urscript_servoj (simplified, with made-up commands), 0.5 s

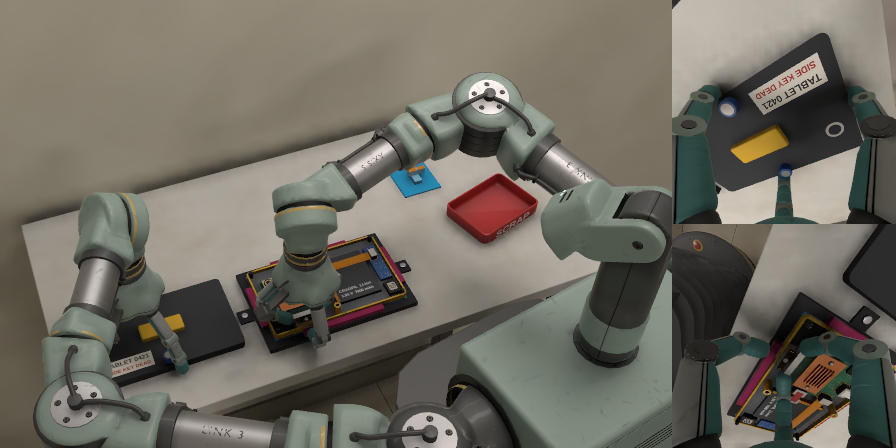R joints 105 -10 -101 86 -102 93 -105, 404 151 18, 0 0 -100, 99 -16 0, 38, tips 0 -26 132, 24 14 132, -24 14 132. L joints 91 56 -86 92 -128 117 78, 514 368 13, 0 0 -100, 16 99 0, 142, tips 0 80 146, 72 -42 146, -72 -41 145. Torso joints 247. Base. Camera -311 568 1081, 58 -38 -72, -53 -85 1
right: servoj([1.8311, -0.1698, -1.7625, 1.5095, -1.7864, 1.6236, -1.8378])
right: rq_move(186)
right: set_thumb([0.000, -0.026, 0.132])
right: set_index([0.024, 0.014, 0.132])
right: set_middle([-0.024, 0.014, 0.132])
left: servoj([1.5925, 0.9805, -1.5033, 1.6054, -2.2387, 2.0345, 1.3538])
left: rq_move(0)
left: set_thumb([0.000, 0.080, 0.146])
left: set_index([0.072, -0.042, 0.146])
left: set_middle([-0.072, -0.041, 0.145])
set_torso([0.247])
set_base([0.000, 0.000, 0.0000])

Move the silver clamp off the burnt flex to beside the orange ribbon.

right: servoj([1.8331, -0.1707, -1.7605, 1.5184, -1.7882, 1.6234, -1.8279])
right: rq_move(225)
right: set_thumb([0.000, -0.025, 0.132])
right: set_index([0.022, 0.013, 0.132])
right: set_middle([-0.022, 0.011, 0.132])
left: servoj([1.5956, 0.9852, -1.5012, 1.6140, -2.2373, 2.0372, 1.3564])
left: rq_move(16)
left: set_thumb([-0.001, 0.070, 0.149])
left: set_index([0.052, -0.034, 0.151])
left: set_middle([-0.053, -0.033, 0.151])
set_base([0.000, 0.000, -0.0005])
